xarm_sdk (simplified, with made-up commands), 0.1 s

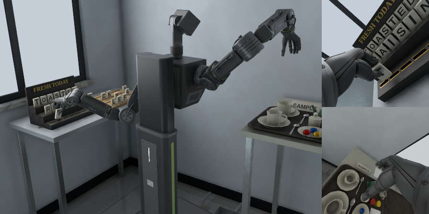R 359 -439 420, 0 0 -100, 100 0 0, 81, tips 13 -10 103, 18 89 104, 3 90 105, -11 90 102, -24 88 86. L -330 584 77, -18 45 -88, 11 -88 -47, 6, tips 12 -29 104, 20 -47 105, 5 -47 105, -8 -35 48, -18 -35 43. Base. Camera -1222 -1163 713, 67 67 -32, 70 -71 -3
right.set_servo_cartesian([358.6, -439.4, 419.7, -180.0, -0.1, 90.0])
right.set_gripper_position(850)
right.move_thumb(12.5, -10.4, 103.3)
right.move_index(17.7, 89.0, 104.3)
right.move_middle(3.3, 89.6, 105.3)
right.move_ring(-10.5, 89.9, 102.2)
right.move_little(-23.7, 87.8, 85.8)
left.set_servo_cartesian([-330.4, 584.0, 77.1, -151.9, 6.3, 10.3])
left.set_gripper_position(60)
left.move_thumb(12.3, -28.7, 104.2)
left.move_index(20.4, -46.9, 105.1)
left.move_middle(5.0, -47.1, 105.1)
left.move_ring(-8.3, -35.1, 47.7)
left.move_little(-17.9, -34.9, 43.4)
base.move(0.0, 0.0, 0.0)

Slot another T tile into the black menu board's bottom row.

right.set_servo_cartesian([358.7, -439.3, 419.7, -179.9, -0.1, 90.0])
left.set_servo_cartesian([-363.5, 579.7, 68.9, -151.9, 6.7, 10.6])
left.set_gripper_position(0)
left.move_thumb(14.4, -44.4, 98.5)
left.move_index(18.3, -40.1, 102.6)
left.move_middle(4.6, -40.0, 101.7)
left.move_ring(-8.4, -35.2, 47.4)
left.move_little(-17.0, -34.2, 44.1)
base.move(0.1, -0.1, 0.0)
